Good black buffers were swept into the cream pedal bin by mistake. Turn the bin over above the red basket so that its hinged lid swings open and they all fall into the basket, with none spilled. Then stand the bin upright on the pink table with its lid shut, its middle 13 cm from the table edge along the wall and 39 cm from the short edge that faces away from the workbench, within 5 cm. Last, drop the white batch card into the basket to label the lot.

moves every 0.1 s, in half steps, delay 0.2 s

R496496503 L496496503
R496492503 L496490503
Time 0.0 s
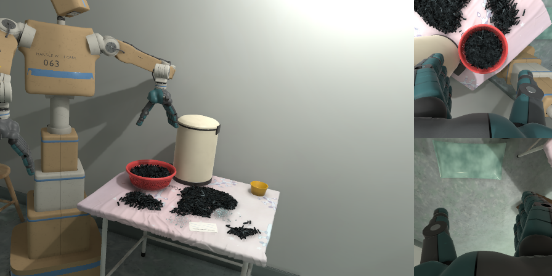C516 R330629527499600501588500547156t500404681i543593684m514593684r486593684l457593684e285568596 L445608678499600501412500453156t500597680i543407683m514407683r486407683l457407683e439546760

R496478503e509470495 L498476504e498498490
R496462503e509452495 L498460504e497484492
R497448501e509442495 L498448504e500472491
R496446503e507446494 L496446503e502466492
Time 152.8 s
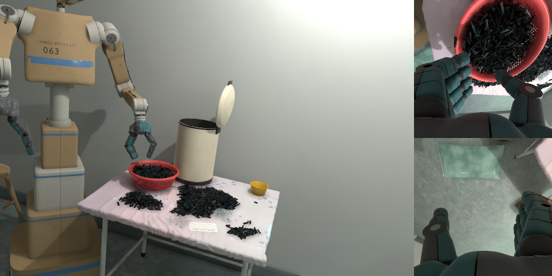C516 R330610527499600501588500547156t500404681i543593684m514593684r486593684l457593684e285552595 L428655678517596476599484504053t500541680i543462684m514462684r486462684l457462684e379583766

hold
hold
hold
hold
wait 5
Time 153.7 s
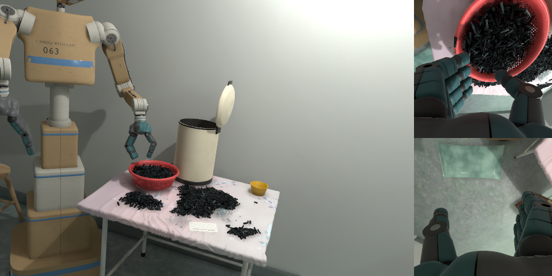C516 R330610527499600501588500547156t500404681i543593684m514593684r486593684l457593684e285552595 L428655678517596476599484504053t500541680i543462684m514462684r486462684l457462684e379583766

hold
hold
hold
hold
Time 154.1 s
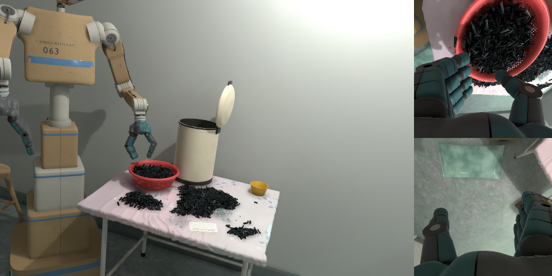C516 R330610527499600501588500547156t500404681i543593684m514593684r486593684l457593684e285552595 L428655678517596476599484504053t500541680i543462684m514462684r486462684l457462684e379583766

hold
hold
hold
hold
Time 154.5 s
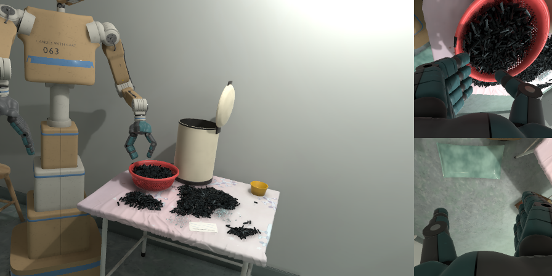C516 R330610527499600501588500547156t500404681i543593684m514593684r486593684l457593684e285552595 L428655678517596476599484504053t500541680i543462684m514462684r486462684l457462684e379583766

hold
hold
hold
hold
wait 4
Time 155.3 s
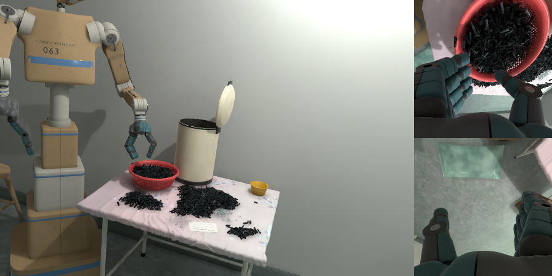C516 R330610527499600501588500547156t500404681i543593684m514593684r486593684l457593684e285552595 L428655678517596476599484504053t500541680i543462684m514462684r486462684l457462684e379583766

hold
hold
hold
hold
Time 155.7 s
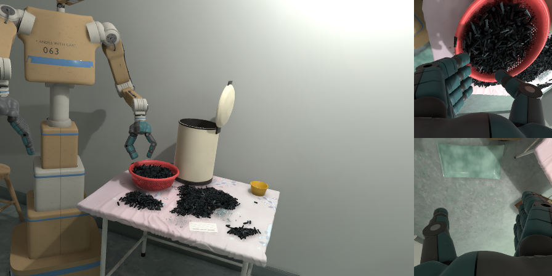C516 R330610527499600501588500547156t500404681i543593684m514593684r486593684l457593684e285552595 L428655678517596476599484504053t500541680i543462684m514462684r486462684l457462684e379583766

hold
hold
hold
hold
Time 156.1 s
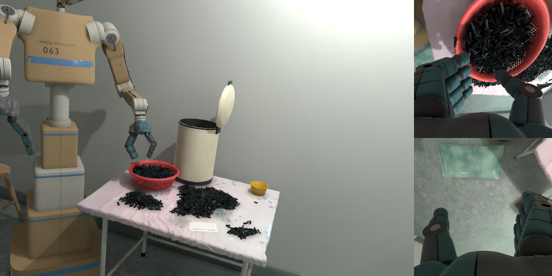C516 R330610527499600501588500547156t500404681i543593684m514593684r486593684l457593684e285552595 L428655678517596476599484504053t500541680i543462684m514462684r486462684l457462684e379583766

hold
hold
hold
hold
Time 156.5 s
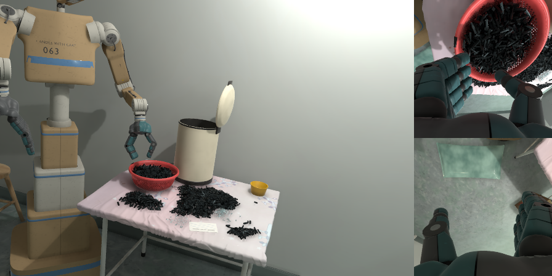C516 R330610527499600501588500547156t500404681i543593684m514593684r486593684l457593684e285552595 L428655678517596476599484504053t500541680i543462684m514462684r486462684l457462684e379583766

hold
hold
hold
hold
